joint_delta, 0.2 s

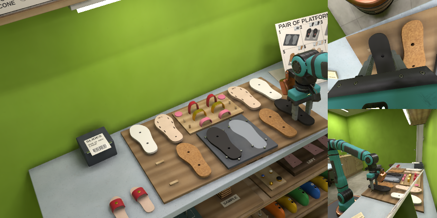R joints 26 -12 121 0 71 -2, 473 -199 869, 0 0 -100, 40 91 0, 50. Camera 15 870 1746, 62 -53 -58, -71 -69 -13

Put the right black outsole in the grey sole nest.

R407500493502507592489
